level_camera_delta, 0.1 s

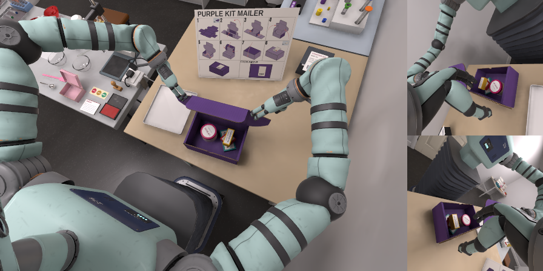R 134 572 259, -11 99 10, -96 -8 -26, 62, tips 13 2 104, 18 77 105, 4 77 106. L -169 573 369, 15 99 1, -58 8 81, 61, tips 12 -2 104, 18 -76 106, 3 -76 105. Base. Camera 1623, -12 94 32, 99 13 0

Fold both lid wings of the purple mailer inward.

R499511501500500500492t500507500i500494500m500495499 L501510500500501500493t500493500i500504500m500505500 B500500500
